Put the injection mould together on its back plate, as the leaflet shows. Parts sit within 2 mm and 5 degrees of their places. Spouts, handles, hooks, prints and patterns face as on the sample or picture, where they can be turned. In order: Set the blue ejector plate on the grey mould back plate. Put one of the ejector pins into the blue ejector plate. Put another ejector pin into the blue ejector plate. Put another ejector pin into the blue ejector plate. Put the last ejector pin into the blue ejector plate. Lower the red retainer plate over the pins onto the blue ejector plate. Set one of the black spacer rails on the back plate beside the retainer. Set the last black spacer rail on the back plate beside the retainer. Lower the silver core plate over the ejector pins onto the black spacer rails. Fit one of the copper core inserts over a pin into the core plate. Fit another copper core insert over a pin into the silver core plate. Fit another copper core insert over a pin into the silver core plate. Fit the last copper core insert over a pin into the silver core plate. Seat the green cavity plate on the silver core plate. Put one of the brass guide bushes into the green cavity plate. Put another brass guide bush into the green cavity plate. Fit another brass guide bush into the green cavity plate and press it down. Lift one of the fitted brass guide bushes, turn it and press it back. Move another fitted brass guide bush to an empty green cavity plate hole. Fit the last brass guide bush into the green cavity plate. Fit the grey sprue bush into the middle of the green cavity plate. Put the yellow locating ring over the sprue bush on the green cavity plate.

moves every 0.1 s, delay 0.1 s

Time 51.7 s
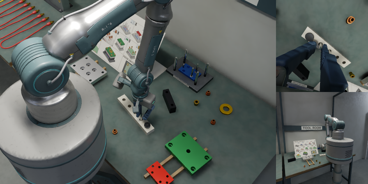C552 R502780432500600500413500549018e515622440

R500504499
hold
hold
hold
R499499500500500500481
hold
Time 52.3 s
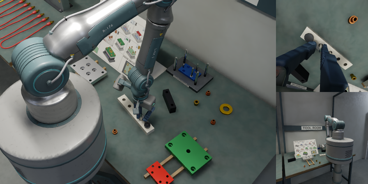C552 R502781432500600500413500549018e515623440

hold
hold
hold
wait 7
R499496500
R499493500
